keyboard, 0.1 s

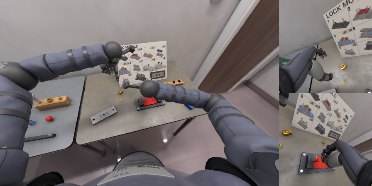R 40 457 364, -1 100 8, 19 -8 98, 1, tips 15 39 124, 24 57 126, 6 53 125, -10 42 56, -22 42 51. L -156 372 444, 0 100 0, 63 0 -78, 67, tips 15 -6 124, 24 -87 125, 6 -88 126, -10 -40 66, -21 -40 59. Camera 565, 0 77 63, 100 0 0

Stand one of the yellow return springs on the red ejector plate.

R> a1 f5 s1 x1
